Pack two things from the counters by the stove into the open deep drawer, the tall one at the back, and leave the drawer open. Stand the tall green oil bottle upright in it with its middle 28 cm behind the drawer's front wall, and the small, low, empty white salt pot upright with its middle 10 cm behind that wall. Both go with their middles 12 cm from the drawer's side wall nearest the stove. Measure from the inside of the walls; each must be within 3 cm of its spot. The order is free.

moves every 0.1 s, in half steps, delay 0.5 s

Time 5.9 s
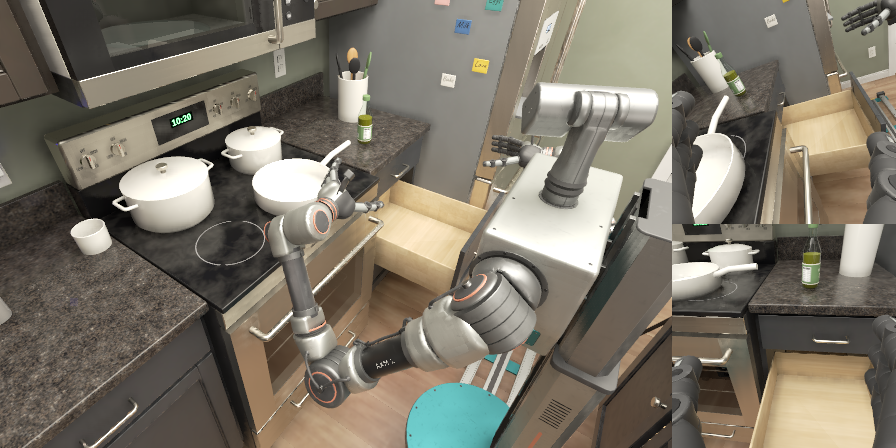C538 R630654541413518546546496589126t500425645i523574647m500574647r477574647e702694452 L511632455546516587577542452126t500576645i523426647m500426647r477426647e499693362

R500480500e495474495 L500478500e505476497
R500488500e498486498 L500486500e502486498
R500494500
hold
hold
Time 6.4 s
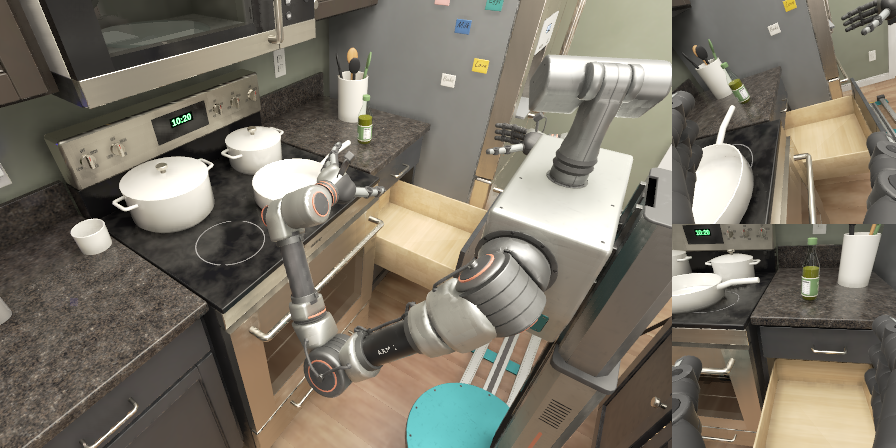C538 R630643541413518546546496589126t500425645i523574647m500574647r477574647e702683452 L511622455546516587577542452126t500576645i523426647m500426647r477426647e499682362

hold
R491504517502496498500t500505500i500495500m500495500r500495500
R482510538505490495500t500510500i500490500m500490500r500490500
R470518560508486491500t500504501i500499500m500499500r500499500
R459524576508482487500t500512503i500495502m500495502r500495502
R451526587509480485500t500501499i500497499m500497499r500497499
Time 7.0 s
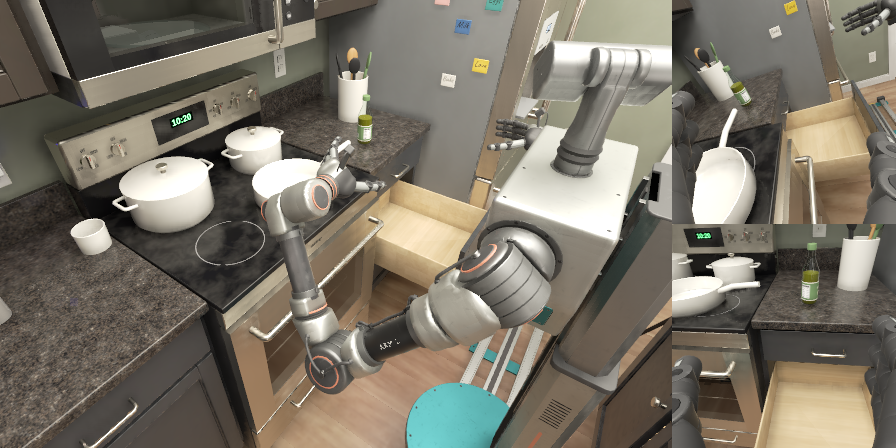C538 R630640541413518546546496589126t500425645i523574647m500574647r477574647e701679451 L511619455546516587577542452126t500576645i523426647m500426647r477426647e500679361

R446526593509482485500i500497499m500497499r500497499
R440524592509484485500t500499498i500499499m500499499r500499499
R437520589507484483500t500504500i500499500m500499500r500499500
R433516588505488483500t500515503i500492502m500492502r500492502
R429514586503492484500t500501500i500499500m500499500r500499500
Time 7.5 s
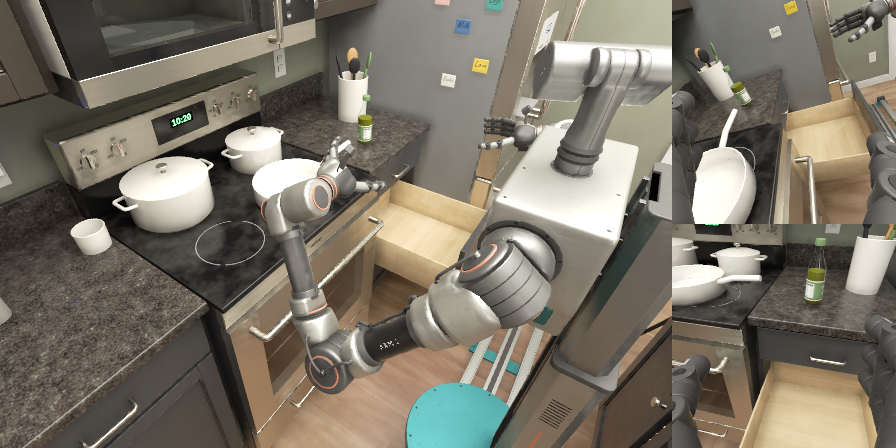C538 R625643551410520539538490592119t500431646i523568647m500568647r477568647e702679468 L511619455546516587577542452126t500576645i523426647m500426647r477426647e500679361

R422510580499496484500t500507501i500496501m500496501r500496501
R417504576497498483500t500494498i500503499m500503499r500503499
R412498569494504485500
R409494562492508487500
R408488552488514486500
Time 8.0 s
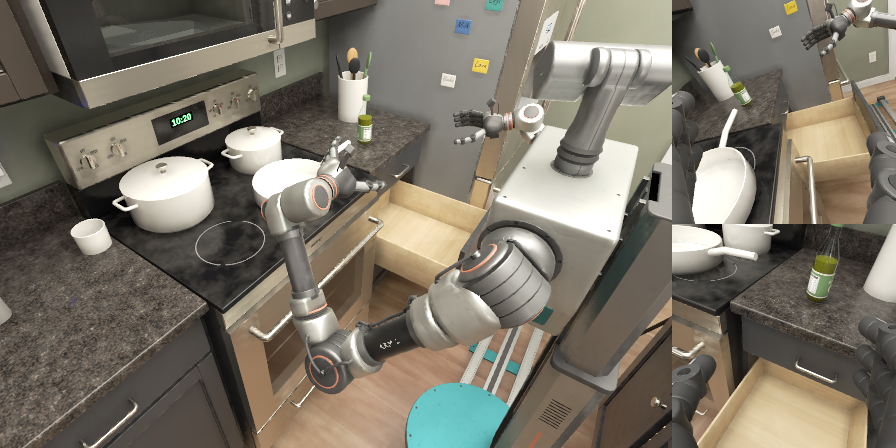C538 R609650575408531524518480596110t500436646i523564647m500564647r477564647e696670500 L511619455546516587577542452126t500576645i523426647m500426647r477426647e500679361

R410482544486518486500
R413478534486522488500
R417474527485524491500e425468547
R420472519483524491500e407500535
R419472513483526491500
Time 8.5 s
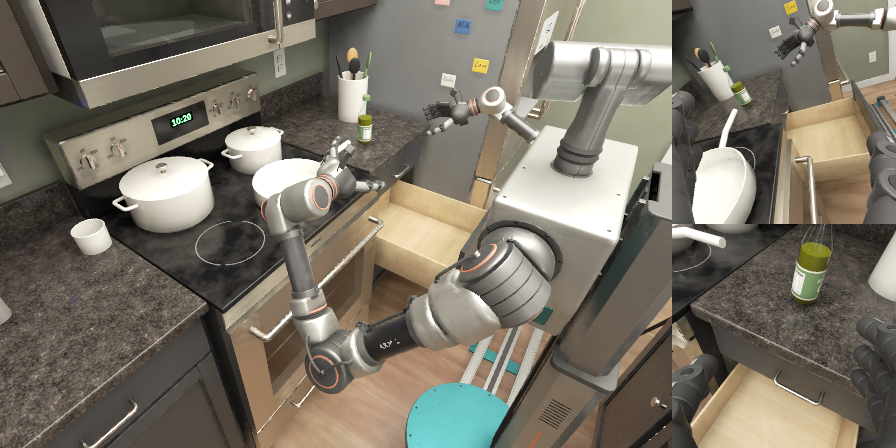C538 R584652597413546520513482597108t500437645i523562647m500562647r477562647e685653526 L511619455546516587577542452126t500576645i523426647m500426647r477426647e500679361

R430474509487524494500
R451478504490516496500
R471486501494510497500
hold
hold
